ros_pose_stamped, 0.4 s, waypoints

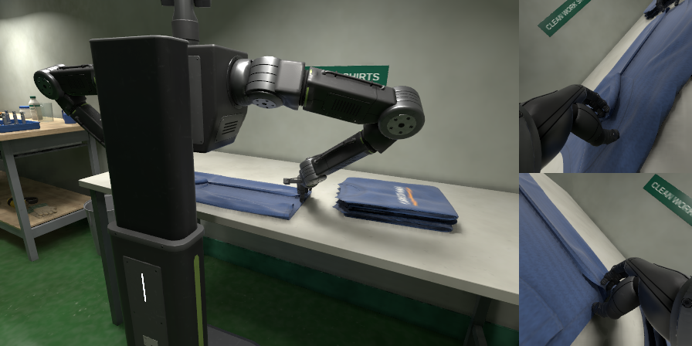R 374 -231 24, 29 11 -95, 89 34 31, 32, tips 12 17 105, 18 62 105, 3 62 105, -11 62 102, -24 64 91. L 269 289 34, 25 -12 -96, -86 42 -28, 33, tips 12 -17 105, 18 -62 105, 4 -62 105, -10 -62 102, -23 -64 92. Base. Camera -581 -462 408, 88 37 -30, 39 -92 1
right_pose: {position: {x: 0.3737, y: -0.2306, z: 0.0243}, orientation: {x: 0.559, y: 0.814, z: 0.131, w: 0.090}}
right_gripper: {position: 0.0323}
right_thumb: {thumb_x: 0.0124, thumb_y: 0.0169, thumb_z: 0.1045}
right_index: {index_x: 0.0179, index_y: 0.0619, index_z: 0.1052}
right_middle: {middle_x: 0.0031, middle_y: 0.0617, middle_z: 0.1052}
right_ring: {ring_x: -0.0107, ring_y: 0.0620, ring_z: 0.1022}
right_little: {little_x: -0.0236, little_y: 0.0637, little_z: 0.0913}
left_pose: {position: {x: 0.2689, y: 0.2888, z: 0.0345}, orientation: {x: -0.526, y: 0.839, z: -0.119, w: 0.076}}
left_gripper: {position: 0.0326}
left_thumb: {thumb_x: 0.0125, thumb_y: -0.0168, thumb_z: 0.1046}
left_index: {index_x: 0.0176, index_y: -0.0618, index_z: 0.1055}
left_middle: {middle_x: 0.0035, middle_y: -0.0624, middle_z: 0.1054}
left_ring: {ring_x: -0.0104, ring_y: -0.0620, ring_z: 0.1022}
left_little: {little_x: -0.0235, little_y: -0.0643, little_z: 0.0920}
base: {forward: 0.0000, left: 0.0000, turn_left: 0.000}

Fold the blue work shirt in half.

right_pose: {position: {x: 0.3589, y: -0.2355, z: 0.0286}, orientation: {x: 0.564, y: 0.822, z: 0.067, w: 0.049}}
right_gripper: {position: 0.0335}
right_thumb: {thumb_x: 0.0125, thumb_y: 0.0157, thumb_z: 0.1045}
right_index: {index_x: 0.0179, index_y: 0.0625, index_z: 0.1052}
right_middle: {middle_x: 0.0031, middle_y: 0.0623, middle_z: 0.1052}
right_ring: {ring_x: -0.0106, ring_y: 0.0626, ring_z: 0.1021}
right_little: {little_x: -0.0235, little_y: 0.0644, little_z: 0.0912}
left_pose: {position: {x: 0.2572, y: 0.2947, z: 0.0404}, orientation: {x: -0.477, y: 0.876, z: -0.056, w: 0.033}}
left_gripper: {position: 0.0344}
left_thumb: {thumb_x: 0.0126, thumb_y: -0.0156, thumb_z: 0.1046}
left_index: {index_x: 0.0176, index_y: -0.0624, index_z: 0.1055}
left_middle: {middle_x: 0.0035, middle_y: -0.0632, middle_z: 0.1054}
left_ring: {ring_x: -0.0104, ring_y: -0.0626, ring_z: 0.1022}
left_little: {little_x: -0.0234, little_y: -0.0650, little_z: 0.0919}
base: {forward: -0.0001, left: 0.0000, turn_left: 0.000}
